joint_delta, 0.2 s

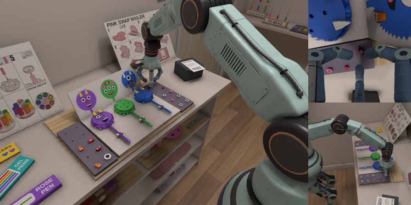R joints 27 55 61 5 57 19, 562 -292 54, 1 1 -100, 67 -74 0, 28, tips 0 -22 133, 20 7 133, -19 11 133. Torso joints 272. Base. Camera 60 393 606, 44 -65 -62, -80 -59 4

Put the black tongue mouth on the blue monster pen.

R499517485496506538501t500500500i499504500m500500500 B500500500
